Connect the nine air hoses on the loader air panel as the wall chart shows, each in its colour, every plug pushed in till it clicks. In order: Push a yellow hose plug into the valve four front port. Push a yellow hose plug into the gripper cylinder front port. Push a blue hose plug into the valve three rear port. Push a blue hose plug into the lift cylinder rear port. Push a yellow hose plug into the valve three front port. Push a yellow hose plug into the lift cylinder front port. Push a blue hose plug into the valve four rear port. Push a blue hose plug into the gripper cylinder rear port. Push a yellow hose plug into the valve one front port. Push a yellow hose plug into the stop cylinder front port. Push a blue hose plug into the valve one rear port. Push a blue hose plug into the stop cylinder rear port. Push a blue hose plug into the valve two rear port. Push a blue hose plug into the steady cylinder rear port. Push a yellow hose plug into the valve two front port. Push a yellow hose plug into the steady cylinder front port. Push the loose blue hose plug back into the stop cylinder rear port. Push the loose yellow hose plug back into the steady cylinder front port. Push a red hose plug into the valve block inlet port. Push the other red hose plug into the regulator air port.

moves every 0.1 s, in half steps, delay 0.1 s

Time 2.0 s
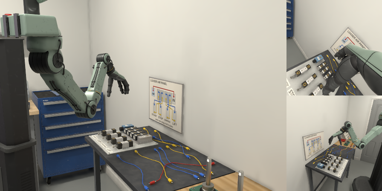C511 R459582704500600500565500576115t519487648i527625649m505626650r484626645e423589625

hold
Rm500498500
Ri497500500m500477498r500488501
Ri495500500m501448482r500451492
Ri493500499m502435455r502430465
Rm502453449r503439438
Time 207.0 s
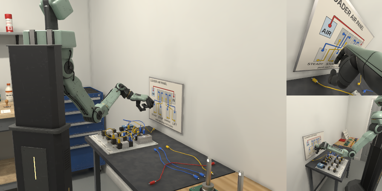C511 R516627747536591518591469473012t522534629i523578630m508553589r487548580e427608668

R536602513548530523500
R528600511538528521500
R520592508527522518500
R511580503515514512500
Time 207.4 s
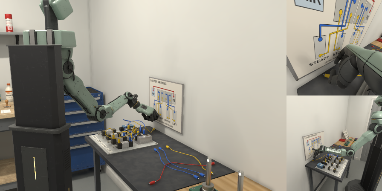C511 R522648750528588539586496448012t522534629i523578630m508553589r487548580e432606668

R503566501505506506500
R497548499
R497532499
R499516498
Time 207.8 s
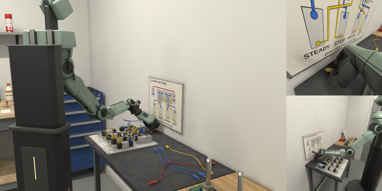C511 R523659751527587541584499446012t522534629i523578630m508553589r487548580e433605669

hold
hold
hold
R505512509
R508524516t500501500i500498500
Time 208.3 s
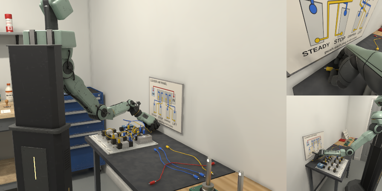C511 R523660751527587541584499446012t522534629i523578630m508553589r487548580e434604669

R507526514501502502500i500499500
R505522509t500506498i501495498m500500498r500500498
R504510503t500502500i500498500m500500501r500501500
Rt500503499i501496499m500500499r500500499
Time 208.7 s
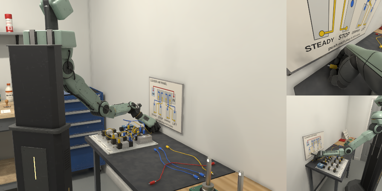C511 R525664754526587541584500445008t523537628i524576630m508553588r487548579e436599673

Rt500506498i501493498m500500497r500500497
R500506500t500511496i502489495
R500504500t501512496i502489495m500500496r500500496
R499500498t501511496i502490496m500500496r500500497
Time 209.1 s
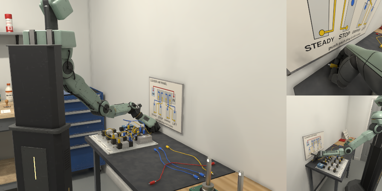C511 R525665753526587541584500445000t523542626i525570628m508552585r487548576e436599673

R499492498m500500496r500500497
R500480500t500510496i501491497m500500496r500501497
R500462500501500497500t500505498i500495498m500500496r500501497
R500454500t500503499i500496499r500501497
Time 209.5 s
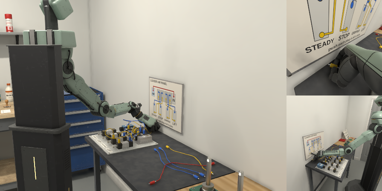C511 R525662753527587541584500445000t523543627i525570629m508553580r487549572e435601672

R500460500500500500500t500504498m500500497r500501497
R501470502t500504498m500501497r500501497
R501486502t500506498i501494498r500501498
Rm500501499r500502499
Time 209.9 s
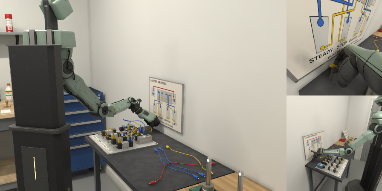C511 R525654753527587541584500445001t523542628i524570630m508553576r486550568e435602671

Rr500501499
hold
R499496498
R493482495497494495500
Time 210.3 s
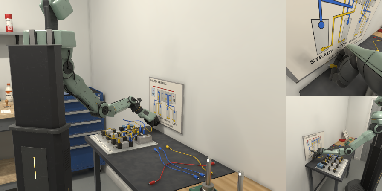C511 R525654753527587541584500445001t522542628i524570630m508554576r486552567e435602671

R486466489495488489500
R476446483489484483500t501507497i501494497
R468432481486482480500t501508496i501492496
R462420479482480478500t502511495i502490495
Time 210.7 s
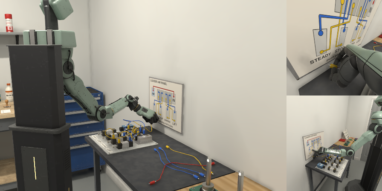C511 R521644750531587538588488454001t522542628i524570630m508554576r486552567e429609665

R457406473474476475500t502512494i502489494
R448398468467476474500t502513494i503488494
R434406459460476475500t502514493i503487493
R421424451457476477500
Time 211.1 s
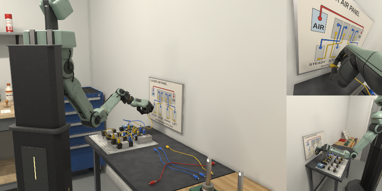C511 R511623743542587526590464476000t523543628i526569630m508554576r486552567e420616659

R405452441450476481500
R392478434444476483500
R386492430442476487500
R382500428440476488500
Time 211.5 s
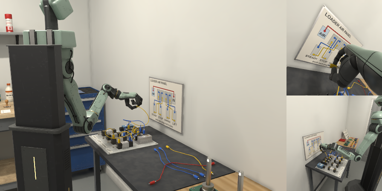C511 R489614728552586501585448510000t523543628i527569630m508554576r486552567e408624648

R386510430434476489500
R389524433428476492500
R398538440420476493500
R407552446416476493500
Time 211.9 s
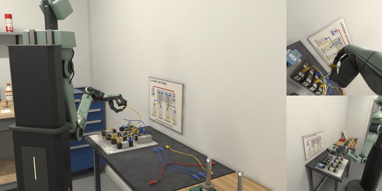C511 R467615713560576476576454546000t523543628i527569630m508554576r486552567e399629637

R421564455420478493500
R436568463429482493500
R458570474448488495500
R476568488470494498500
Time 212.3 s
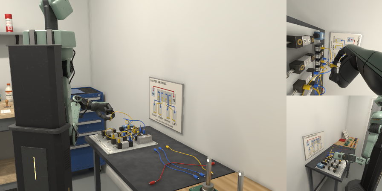C511 R449628701572545448562490578000t523543628i527569630m508554576r486552567e394631625

R490562494
R497552499
R500540500
R500526500t503513494i500488494
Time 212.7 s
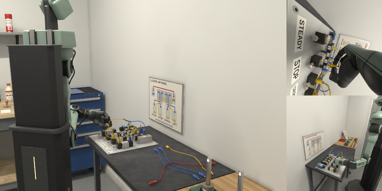C511 R447641700573540445561497579000t523543628i527569630m508554576r486552567e394632622

Rt503509496i499492496
R500502500t502507498i499495498m500501499
Rt502507497
hold
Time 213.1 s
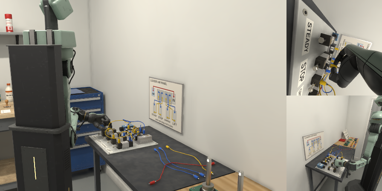C511 R447643700573540445561497579001t524542629i524569630m508554575r486552567e394632622

hold
R499504498497500499500
R499510498
R498514501497500499500
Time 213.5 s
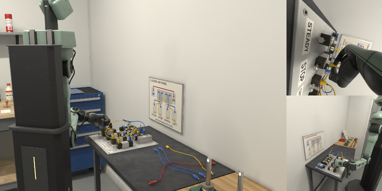C511 R447644700573540445561498579001t524542629i524570631m508555575r486552567e394632622

R498514501497500499500
R500514500
R500512500
R499510498i501492496m500499501
